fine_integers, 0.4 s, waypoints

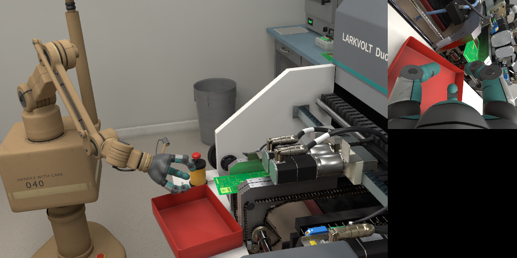R 579 531 155, 14 89 -43, 89 7 44, 51, tips 0 -36 119, 31 18 119, -31 18 120. Camera 1712 446 844, -90 10 -42, 14 99 -7
57862,53131,15508,-13221,-19091,-13218,5083,0,-3583,11931,3067,1771,11931,-3135,1810,11992

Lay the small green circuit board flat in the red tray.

63289,54822,15054,-10701,-16829,-15283,5112,0,-3600,11936,3015,1775,11906,-3135,1806,11975
